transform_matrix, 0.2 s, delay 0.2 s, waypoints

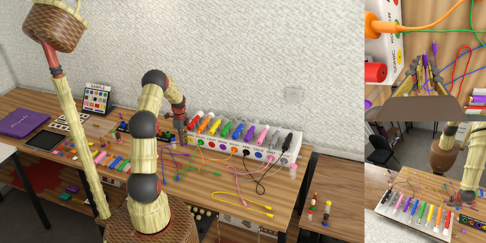R 653 195 74, -1 1 -100, -99 -11 0, 12. Base. Camera -702 -671 1319, 70 44 -57, 46 -88 -11
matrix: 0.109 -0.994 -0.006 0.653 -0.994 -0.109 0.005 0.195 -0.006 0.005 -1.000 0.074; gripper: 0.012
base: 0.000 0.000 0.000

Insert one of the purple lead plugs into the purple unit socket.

matrix: 0.361 -0.932 -0.010 0.638 -0.932 -0.361 0.003 0.201 -0.006 0.009 -1.000 0.200; gripper: 0.000
base: 0.000 -0.001 0.000
